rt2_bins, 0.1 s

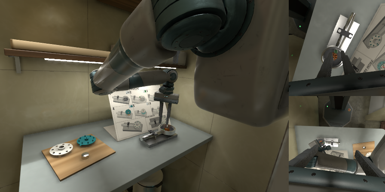R 355 36 433, -1 0 -100, 1 100 0, 128. L 434 -79 100, 0 0 -100, 79 62 0, 28. Base. Camera -113 429 406, 81 -54 -22, -54 -84 8

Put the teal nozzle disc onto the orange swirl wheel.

0 128 128 128 128 128 128 0 128 141 128 127 128 144 199 128 128 128
